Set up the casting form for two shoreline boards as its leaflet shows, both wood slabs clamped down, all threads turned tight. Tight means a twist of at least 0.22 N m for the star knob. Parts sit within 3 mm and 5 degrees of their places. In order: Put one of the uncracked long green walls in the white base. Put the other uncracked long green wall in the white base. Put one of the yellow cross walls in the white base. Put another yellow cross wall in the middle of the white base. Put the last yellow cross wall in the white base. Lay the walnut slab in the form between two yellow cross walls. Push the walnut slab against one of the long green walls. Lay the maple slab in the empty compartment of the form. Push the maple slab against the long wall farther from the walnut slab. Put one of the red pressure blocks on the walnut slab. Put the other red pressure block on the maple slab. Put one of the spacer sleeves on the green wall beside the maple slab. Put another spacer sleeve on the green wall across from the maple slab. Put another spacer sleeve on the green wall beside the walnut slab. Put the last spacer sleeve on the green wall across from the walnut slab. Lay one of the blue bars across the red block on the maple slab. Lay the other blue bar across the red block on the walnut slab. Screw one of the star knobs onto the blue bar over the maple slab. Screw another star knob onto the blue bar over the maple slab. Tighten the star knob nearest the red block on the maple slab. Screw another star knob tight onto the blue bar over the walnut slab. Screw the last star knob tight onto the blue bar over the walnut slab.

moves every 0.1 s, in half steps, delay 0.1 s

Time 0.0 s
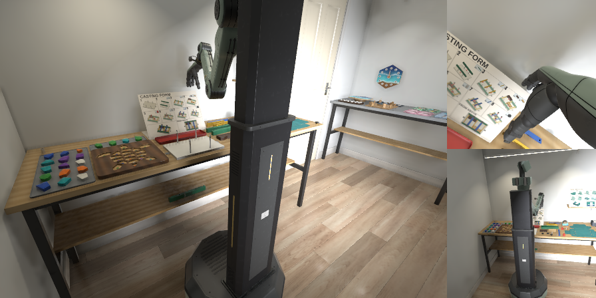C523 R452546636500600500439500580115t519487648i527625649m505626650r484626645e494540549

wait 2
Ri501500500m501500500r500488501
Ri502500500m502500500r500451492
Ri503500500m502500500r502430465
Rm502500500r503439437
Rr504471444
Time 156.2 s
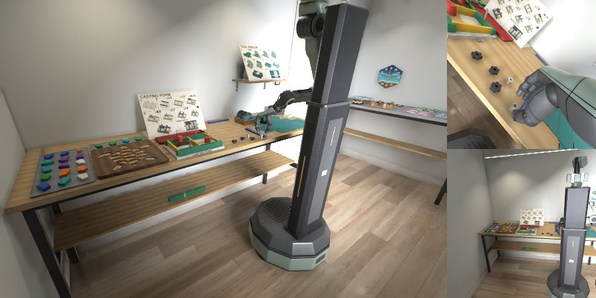C523 R570609587496600503421495561036t519528649i531583650m508583650r486548580e670544617

hold
R502518502t500503500i500495500m500497500
R502534500t500505500i500494500m500496500
R500534500i500494499m500496500
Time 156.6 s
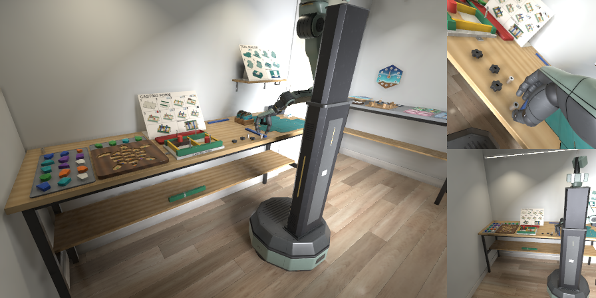C523 R570612587497600503421495561033t519530649i531581650m508582650r486548580e670544617

R500526500t500504500i500494499m500496500
R500518500t500504500i500495500m500496500
R500510500t500504500m500496500
R500504500t500504500i500496500m500495500
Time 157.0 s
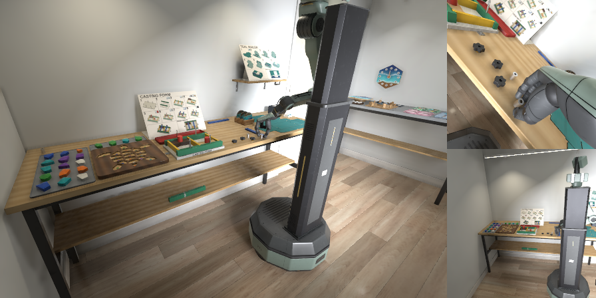C523 R570617587497600503421495561021t519535649i531574650m508577650r486548580e669544617

Rt500504500i500495500m500496500
Rt500504500i500495500m500495500
Rt500504500i500495500m500495500
Rt500504500i500495500m500495500
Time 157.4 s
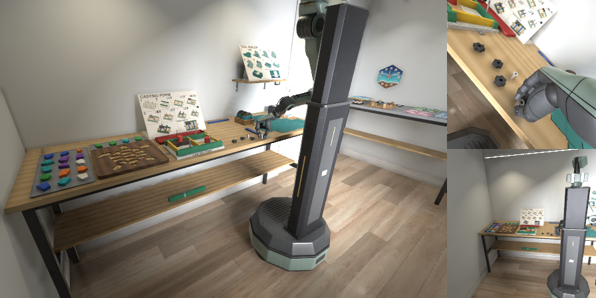C523 R570618587496600503421495561011t519539649i531569650m508571650r486548580e669544617

Rt500499500i500499500m500498500
Rt500505499i499498499m500499499r500500499
R498498498t501510497i499496498m499497498r500500497
R488486492500494500500t501514496i499494498m499496498r500500496
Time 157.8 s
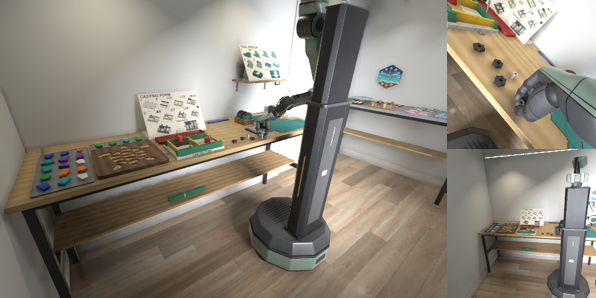C523 R570618587497600503421495561009t519540649i531567650m508569650r486548579e669544617

R475472485500488500500m499495498
R451466471500480500500i499493498m500494498r500500497
R432466456500470500500r500500497
R425468451500466500500r500500497
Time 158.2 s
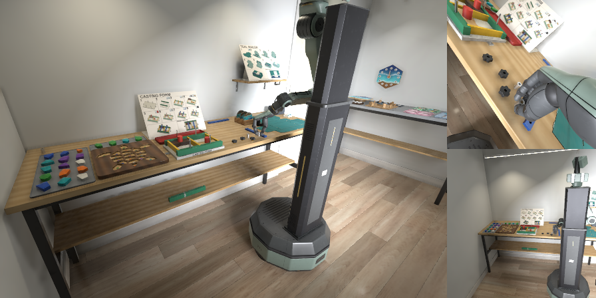C523 R562612582496600503414495551006t519542648i531566650m508569650r486548575e668546613

R423472452500466500500r500501497
R423474452498466500500r500501497
R425474451498464500500
R425474451500464500500t502512496r500501497
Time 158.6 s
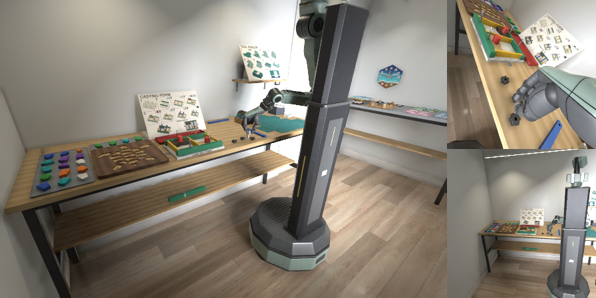C523 R545605571496600502404496526006t519542648i531566650m508569650r486549571e658553601

R423474452500466502500
R423474452498466502500
R425474451498464500500i498493497r500502498
R425474451498464500500
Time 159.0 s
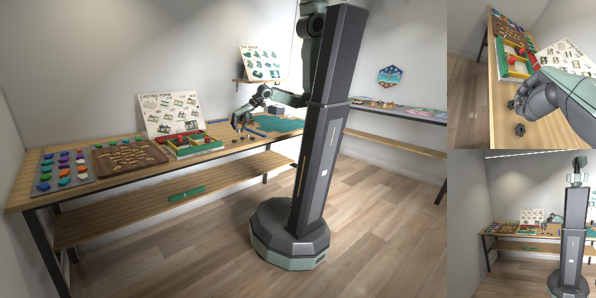C523 R528600560495600501400495499006t519542648i531566650m508569650r486550569e643559593

R423474452498466500500
R423472452500466500500
R425472451500466500500
R425474451498466500500
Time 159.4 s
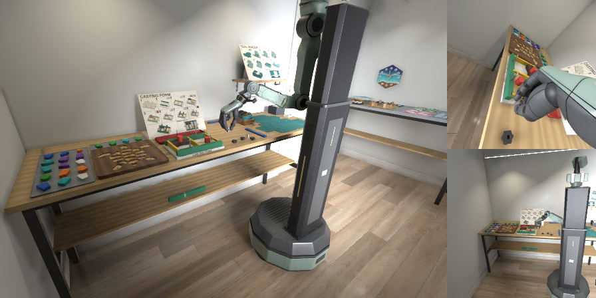C523 R511594549496600500404496472006t519542648i531566650m508569650r486552567e623561586

R423476452498466500500
R423482452498466500500
R428490455498468500500
R449504467500476502500
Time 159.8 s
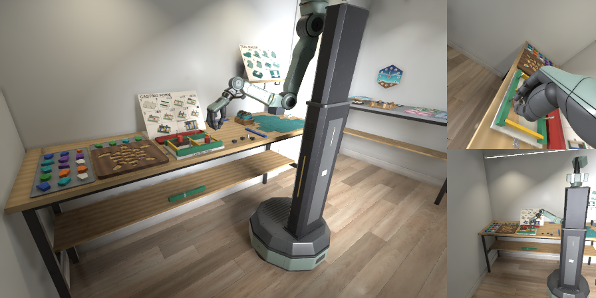C523 R494589538497600498415496448006t519542648i531566650m508569650r486552567e601559580

R472518481500486502500
R490516492498494500500
R498506498
R500504500
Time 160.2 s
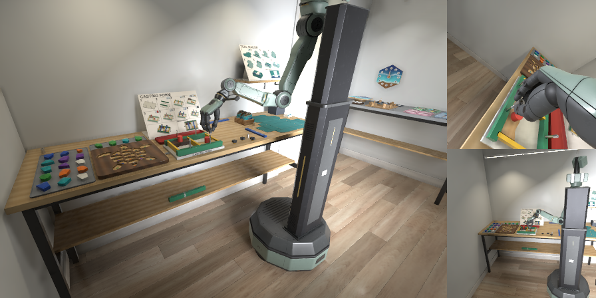C523 R488592534497600497420496440006t519542648i531566650m508569650r486552567e592557578

hold
hold
hold
hold
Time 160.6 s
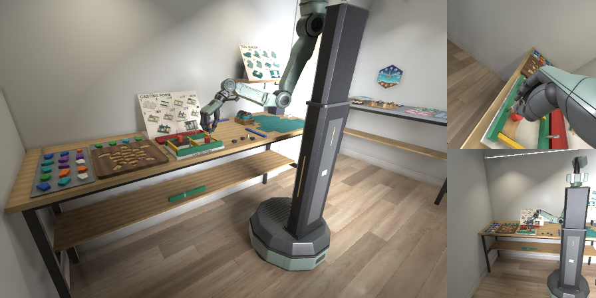C523 R488592534496600497420496440006t519542648i531566650m508569650r486552567e592557578

R502502500500500502500
R502504498501500504500
R502508498
R500512498
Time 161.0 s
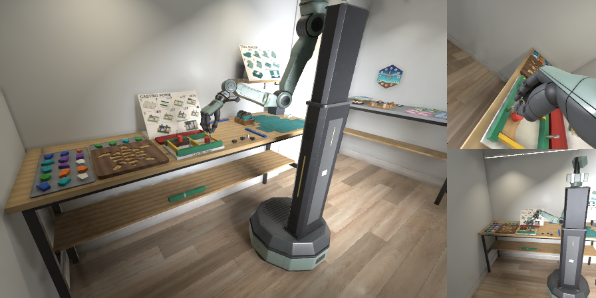C523 R488593534495600498420494440006t519542648i531566650m508569650r486552567e593557578

R500512500
R500510500
R500506500
hold
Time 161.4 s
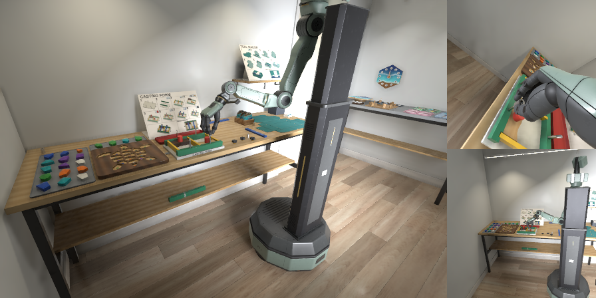C523 R488595533495600498420494440006t519542648i531566650m508569650r486552567e593557578

hold
R502524500
R500546500
R500548500
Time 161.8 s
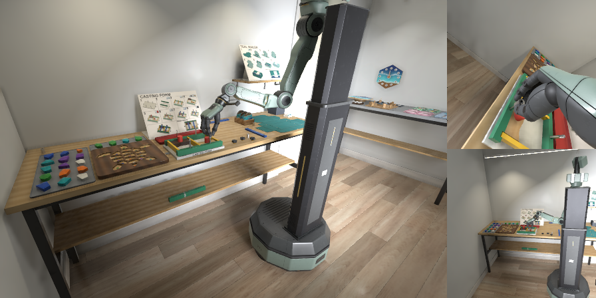C523 R488600533495600498420494440006t519542648i531566650m508569650r486552567e594557578

R502538502
R502526502
R500514500
hold
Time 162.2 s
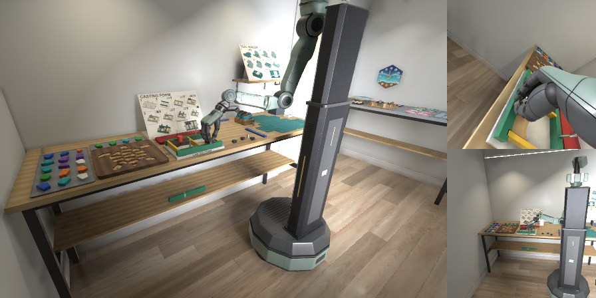C523 R488606533495600498420494440006t519542648i531566650m508569650r486552567e595558578

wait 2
R502500500t501506499i499497499m500497499
R502498500t500501500i500500501m500500501
Rt500499500i500501500m500501500
hold
R500500500t500499499i500501499m500501499
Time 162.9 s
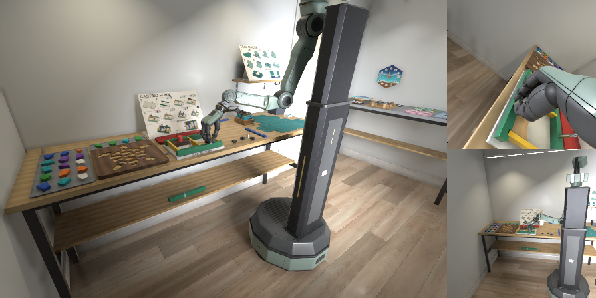C523 R488606533495600498420494440009t519541649i531567651m508570651r486552567e595558578

R500496500t500499500
R500478500t500495500i500505500m500505500r500500501
R502458502500498500500t500492501i500513500m500510500r500498505
R512436512500494500500t501492500m500511499r500499506
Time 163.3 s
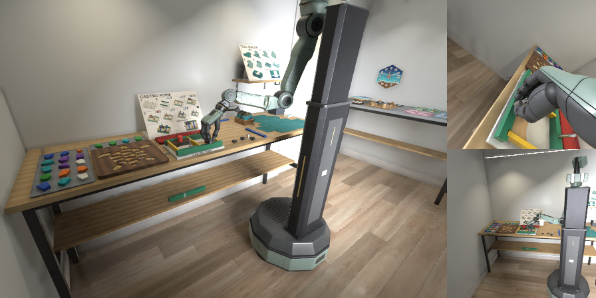C523 R488604533495600498420494440013t519539648i531569650m508572650r486552567e595558578

R526426528500490500500m500506500r500499506
R546448548500482498500t500498500i499502500r500499506
R564480565500474498500r500499505
R571502574500470498500m500499500r500498505
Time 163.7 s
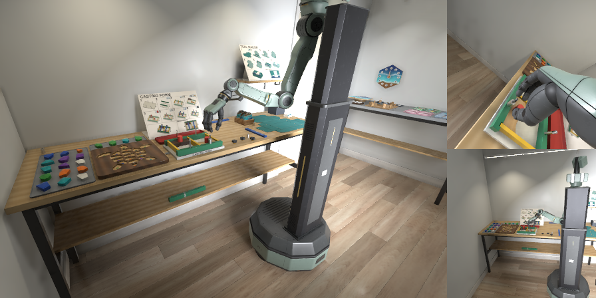C523 R494591539495600497426494433031t520531648i531581650m508582650r486550575e597558581

R574510575500470498500
R573514573500470498500
R573514571502470498500
R573514571502470498500
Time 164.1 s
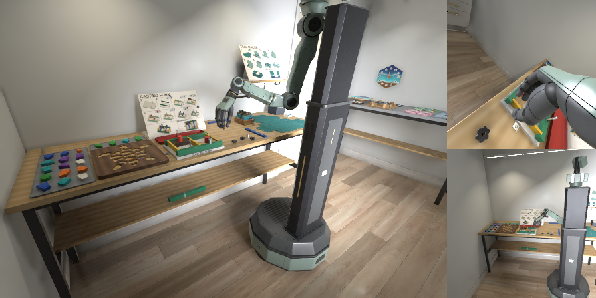C523 R510592555495600495443493418030t519531649i530580650m508581650r486548579e608561585

R575514571501472496500
R575512571501472496500
R577512571502472498500
R577514571502472498500
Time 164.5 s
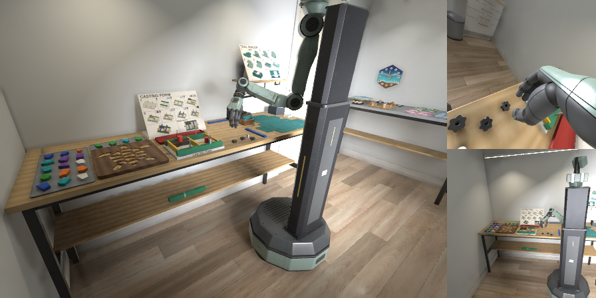C523 R526595571497600495462494408030t519531649i530580650m508581650r486548580e616561587

R577518569501474496500
R569536560501476496500
R554554548502480498500
R534554530502488498500
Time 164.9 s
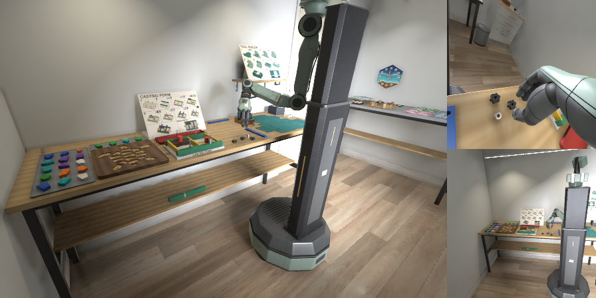C523 R543600586498600494481494402030t519531649i530580650m508581650r486548580e621561586

R515544513
R503526504
R500510502502498500500
hold
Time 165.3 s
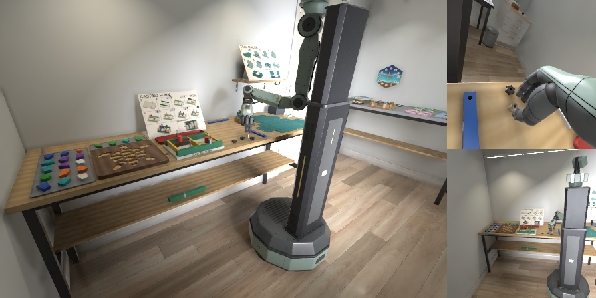C523 R547609590499600495486495401030t519531649i530580650m508581650r486548580e623561585

R500502500
hold
hold
hold
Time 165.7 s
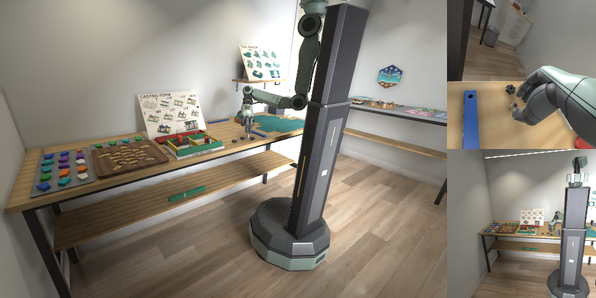C523 R547610590499600495487495401030t519531649i530580650m508581650r486548580e623561585

R500516500t500504500i500497500m500497500
R500532500t500505500i500496500m500495500
R500534500t500505500i500496500m500495500
R500526500t500504500i500496500m500495500
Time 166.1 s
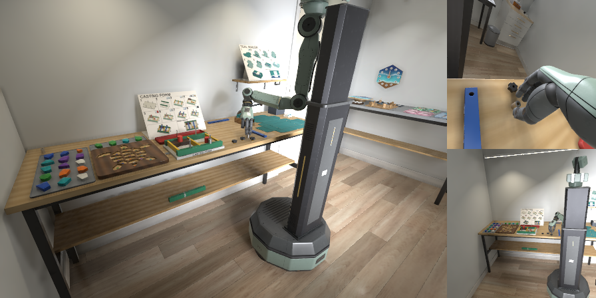C523 R547614590499600495487495401023t519535649i530577650m508577650r486548580e623561585

R500516500t500504500i500496500m500495500
R500508500t500504500i500496500m500495500
Rt500504500i500495500m500495500
Rt500504500i500495500m500495500
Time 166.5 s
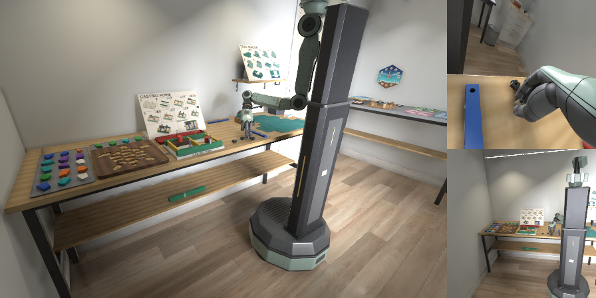C523 R547617590499600495487495401014t519539649i530573650m508571650r486548580e623561585

R500500500t500504500i500495500m500495500
Rt500499500i500497500m500500499
Rt500505498i500499499m500498498r500500499
R498498500t501510497i499497499m500496498r500500497
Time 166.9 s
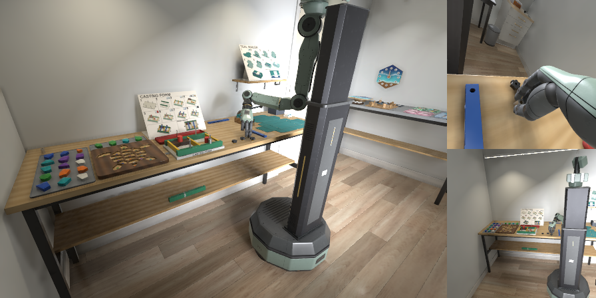C523 R547617590499600495487495401010t519540649i531569650m508569650r486548580e623561585

R489488496500506500500t501513496i499497498m500495498r500500496
R474474493500512500500t501509498m500496499
R449468488500520500500i499496498r500500497
R425466482500528500500m499495498r500500497
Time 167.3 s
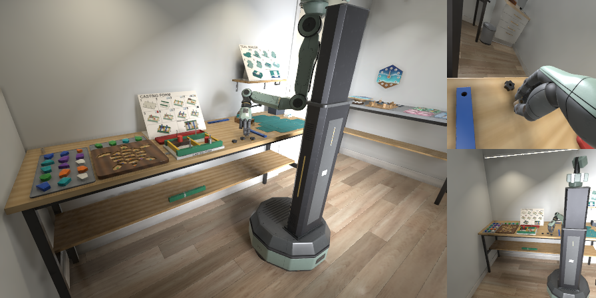C523 R541613588499600496478495403008t520542648i531570649m508569650r486548575e621561586

R417468480500532500500t500509497i499495499r500500497
R415472480500534500500t500511497r500501497
R414474478500534502500t500512496i499494498m500494497r500501497
R414474478498534502500r500501497
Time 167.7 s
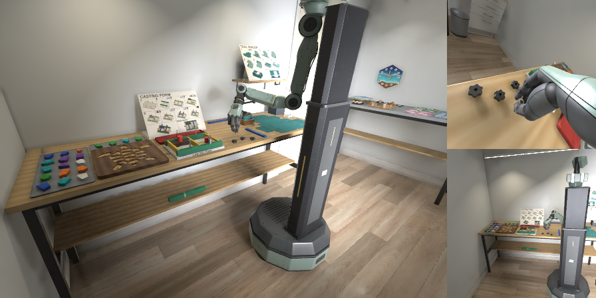C523 R524607584499600496457496410007t520543648i530570650m508568650r486549572e615561588

R412474478498534502500r500501497
R412474478500534502500
R414474478500534502500
R415474480500534502500m500495498r500502499
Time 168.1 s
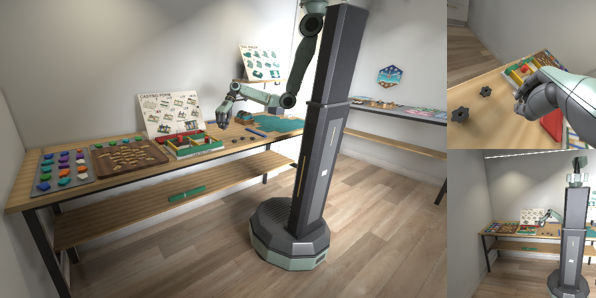C523 R503600579498600497433496426007t520543648i530569650m508568649r486550569e603560589

R415474480500534502500
R414474478500534502500
R414476478500534502500
R412476478500534502500
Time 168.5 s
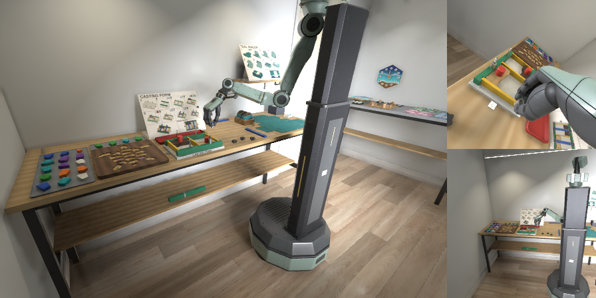C523 R486595574498600497418497443007t520543648i530569650m508568650r486552568e594558589

R413476480500534502500
R419480481501532504500
R438492486501524504500
R461502489500516502500
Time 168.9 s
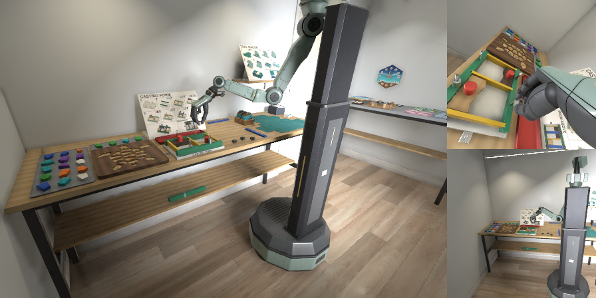C523 R467591570496600498407496465007t520543648i530569650m508568650r486552568e581553586

R481504496
R492502500500504502500
R498502500
hold
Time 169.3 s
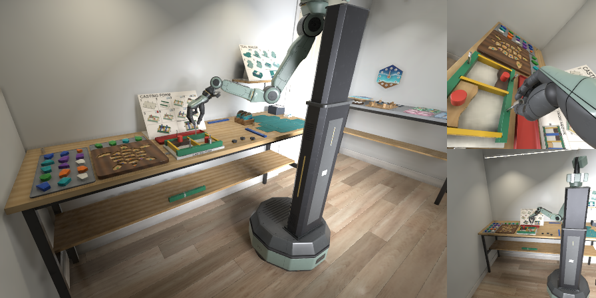C523 R463592569496600499405496470007t520543648i530569650m508568650r486552568e578551585

R500500500
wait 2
R500502500
R502504500500500502500
R502508500
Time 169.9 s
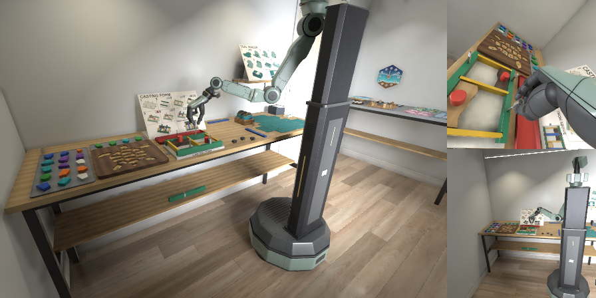C523 R463592569495600499405495470007t520543648i530569650m508568650r486552568e578551585

R500512500
R500512500
R500510500
hold
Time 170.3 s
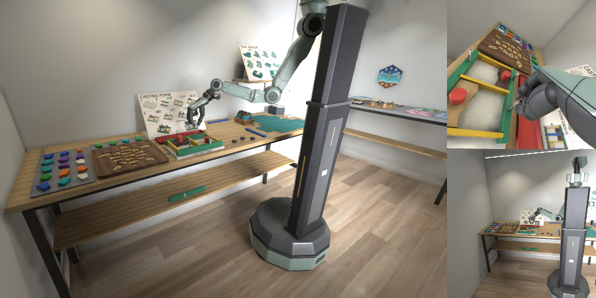C523 R463594569495600499405495470007t520543648i530569650m508568650r486552568e579552585

R502502500
hold
hold
R500524500
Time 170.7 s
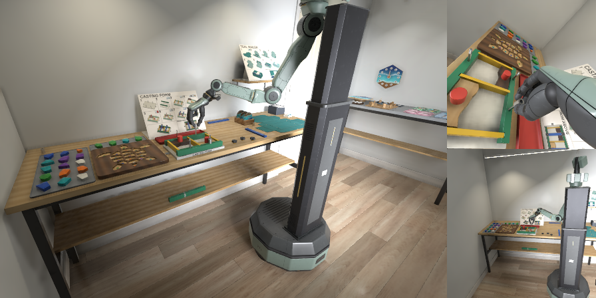C523 R463595569495600499405495470007t520543648i530569650m508568650r486552568e579552585

R500546500
R500548500
R500538500
R502524500
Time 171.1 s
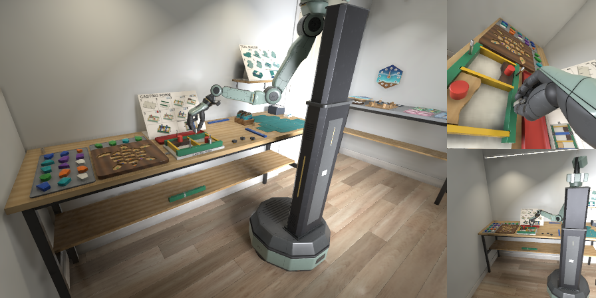C523 R463604569495600499405495470007t520543648i530569650m508568650r486552568e579552585

R502514500
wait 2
Rt500508498i499496499m500495498
R500498500t500503499i500499499m500498499
Rt500499500i500501500m500501500
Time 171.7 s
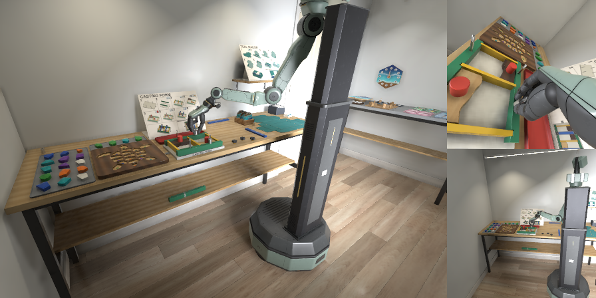C523 R463606569495600499405495470007t520543648i530570650m508568650r486552568e580552585

hold
Rt500499500i500501500m500501500
R500494500i500501500m500501500
R500478500t500497500i500503500m500503500
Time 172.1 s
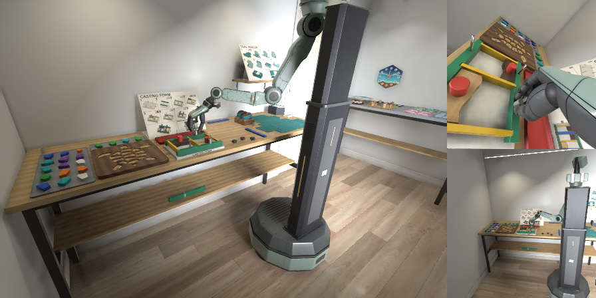C523 R463606569495600499405495470011t519541648i531571650m508570650r486552568e580552585

R502458500t500494500i500507500m500508500r500499503
R509434506t500491500i500509500m500511499r500499506
R520420517500498500500m500508500r500499506
R542444539500496500500t500496500i500503500m500503500r500499506
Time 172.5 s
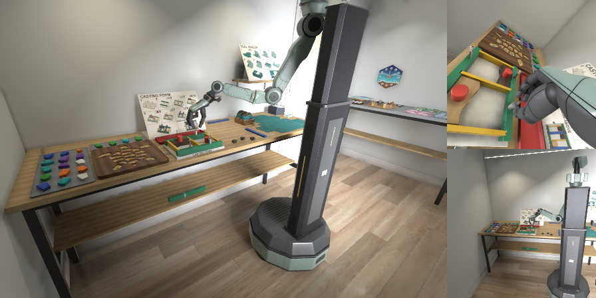C523 R465592570494600499405494470028t519533648i531580650m508581649r486551573e581553585

R566478558500494498500r500498505
R579498568500492498500r500498505
R579506568500492498500
R579510568500492498500
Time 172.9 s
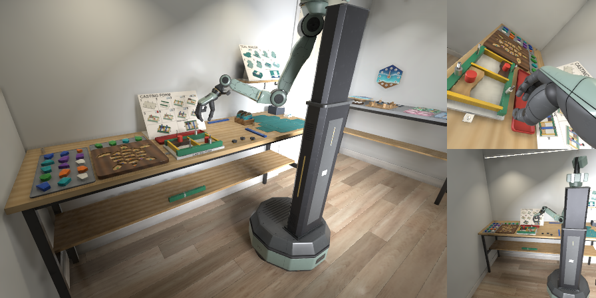C523 R481590584494600498406494465030t519532648i531581650m508581650r486549579e593557589

R579510568502492498500r500500501
R579510568502492498500
R579510568500492498500
R579508568500492498500
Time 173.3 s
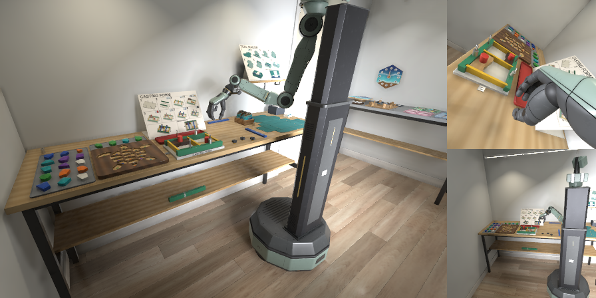C523 R496591597494600498408494460030t519532648i531581650m508581650r486549580e603559591

R579508568500492498500
R579510568502492498500
R579510568502492498500
R579510568500492498500
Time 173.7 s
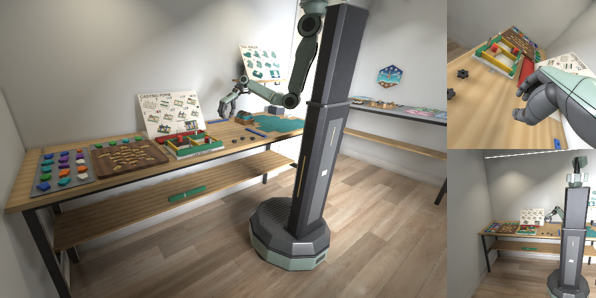C523 R514593613494600498411494455030t519532648i531581650m508581650r486549580e612561591

R579508570500492498500
R579510570502492498500
R577510569502492498500
R577510569501492496500
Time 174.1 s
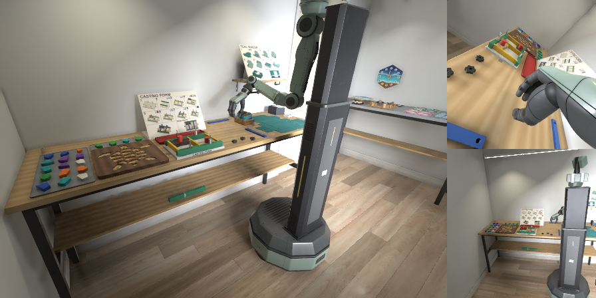C523 R531595628494600497414494449030t519532648i531581650m508581650r486549580e616561590

R579508568501494496500
R579508568500494498500
R579508570500492498500
R579510570502492498500
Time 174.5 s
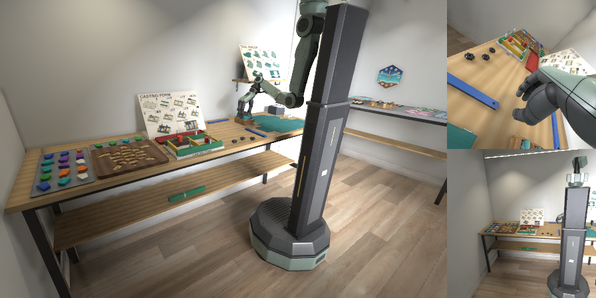C523 R548596643495600497417494445030t519532648i531581650m508581650r486549580e617561593

R576512567502492498500
R566530558502492498500
R554550548
R532552528499498496500
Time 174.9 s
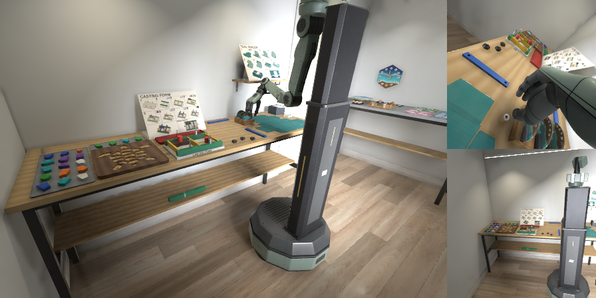C523 R564601656495600497420494440030t519532648i531581650m508581650r486549580e616560600

R512542510
R500524502
R500510500502498500500
hold
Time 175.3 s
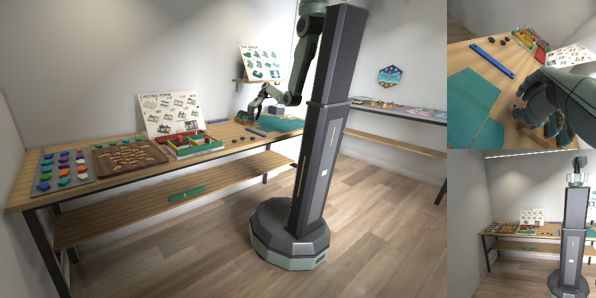C523 R566609659496600497420495440030t519532648i531580650m508581650r486549580e616560602

R500502500
hold
hold
hold
R500518500t500503500i500498500m500497500
